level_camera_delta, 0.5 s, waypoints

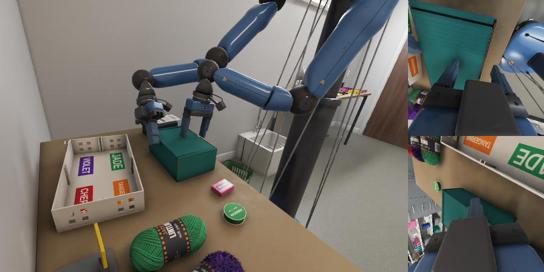R -136 302 589, 30 76 -57, -76 55 33, 0. L -11 296 666, -15 98 -10, 80 18 58, 75. Camera 386, 4 41 91, 100 -10 0

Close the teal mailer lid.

R490482511500500501500 L499486498500500500500
